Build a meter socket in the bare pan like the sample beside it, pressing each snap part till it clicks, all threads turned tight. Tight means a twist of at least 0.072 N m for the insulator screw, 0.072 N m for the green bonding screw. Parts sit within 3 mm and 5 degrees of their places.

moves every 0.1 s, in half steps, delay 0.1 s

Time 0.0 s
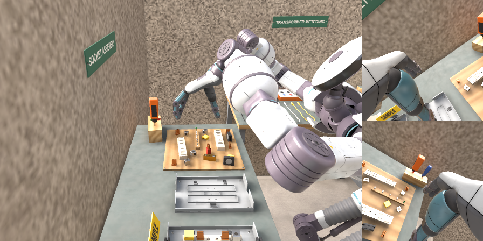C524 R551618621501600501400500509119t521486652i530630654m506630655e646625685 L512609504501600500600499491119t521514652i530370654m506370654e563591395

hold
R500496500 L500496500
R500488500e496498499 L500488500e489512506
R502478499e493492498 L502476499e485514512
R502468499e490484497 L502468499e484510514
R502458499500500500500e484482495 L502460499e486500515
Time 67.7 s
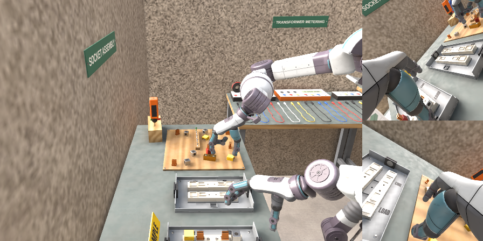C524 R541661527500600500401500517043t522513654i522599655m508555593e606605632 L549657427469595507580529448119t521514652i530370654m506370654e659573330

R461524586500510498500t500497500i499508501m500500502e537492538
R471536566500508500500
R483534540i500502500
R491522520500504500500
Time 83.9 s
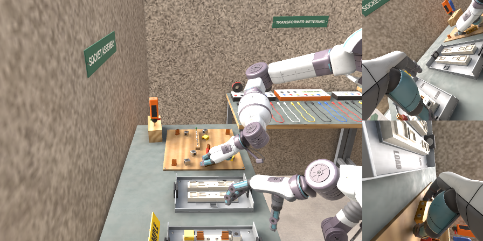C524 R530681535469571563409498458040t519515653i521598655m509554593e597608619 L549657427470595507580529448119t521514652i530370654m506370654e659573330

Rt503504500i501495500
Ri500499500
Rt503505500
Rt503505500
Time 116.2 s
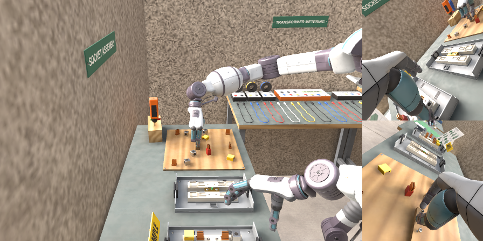C524 R518676573501600501483501401004t522541654i524576655m509555593e617602643 L549657427470595507580529448119t521514652i530370654m506370654e659573330

Rt500506500i501494500
Rt500505500i501495500
Rt500501499i500498499
R500498500i500499499m500500499
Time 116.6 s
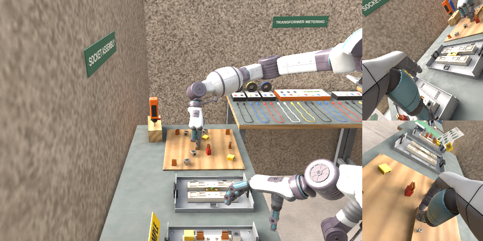C524 R518676573501600501483501401000t521546654i525571656m509555593e617602643 L549657427470595507580529448119t521514652i530370654m506370654e659573330

R500484500
R500466498t500501500m500500498
R501446482i500499500
R503442459t500501500
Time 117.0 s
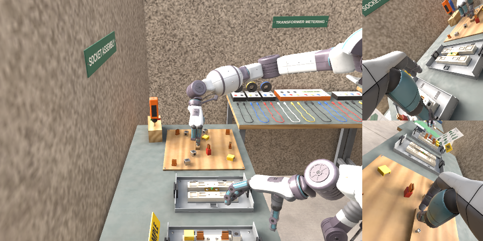C524 R518673573501600501483501401000t522546653i525570655m509555592e617601643 L549657427470595507580529448119t521514652i530370654m506370654e659573330

R505458426m500500502e480484489
R505482402500500500500t500504500i500497500e469492477
R506498387t500504500i501496500e464502468
R503498384t500504500i501496500e463506462
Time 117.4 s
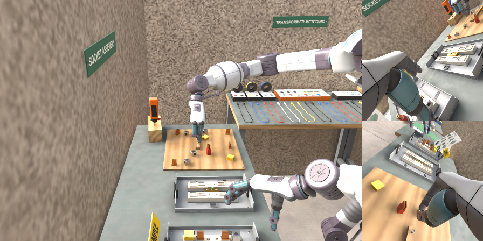C524 R519665560501600501483501401000t522548653i524569655m509554592e613598641 L549657427470595507580529448119t522514652i530370654m506370654e659573330

R506498385500500502500t500501500i500499500m500500499e460506458
R506500399t500501499i500498499e465506462
R505500440t500502499m500500498
R500500480498500500500
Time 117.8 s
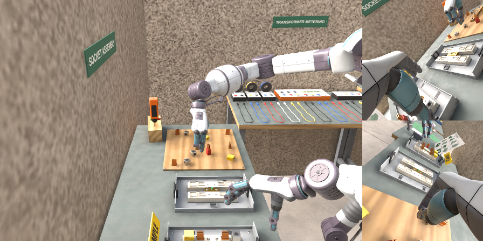C524 R520664538500600501483502401000t522549653i525567655m509555592e605599633 L549657427470595507580529448119t521514652i530370654m506370654e659573330

Ri500498500
Rt500502500
hold
hold
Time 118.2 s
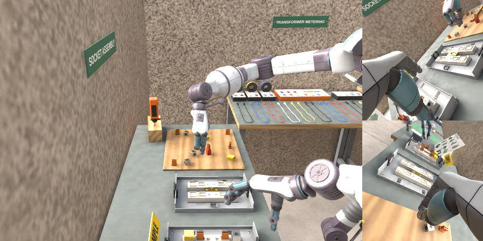C524 R520664535500600501483501401000t521549653i525567655m509555591e605599632 L549657427470595507580529448119t522514652i530370654m506370654e659573330

hold
R498490533
R494482570t500499500i500501500
R492484603t500494500i499506500m500500501
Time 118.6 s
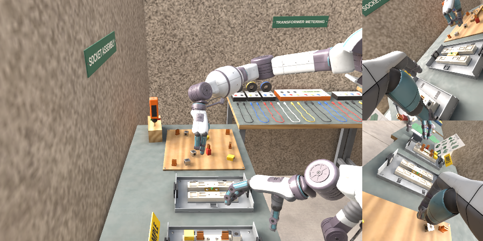C524 R519663538500600501483501401000t521549654i525567655m509555591e607598635 L549657426470595507580529448119t521514652i530370654m506370654e659573330

R492496611t500491500i499509500m500500502e535488538
R491500618e535488536
R490500614e532490531
R492512593e526500522
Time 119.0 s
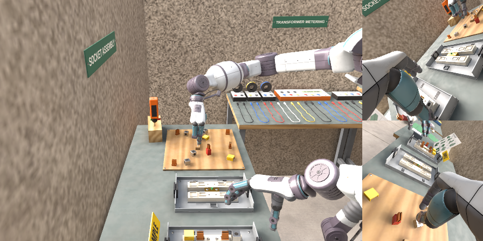C524 R518662558500600500483500401002t521542654i524574655m509555592e613597641 L549657427470595507580529448119t522514652i530370654m506370654e659573330

R494524566e516506511
R497524539e507506505
R498514521
hold
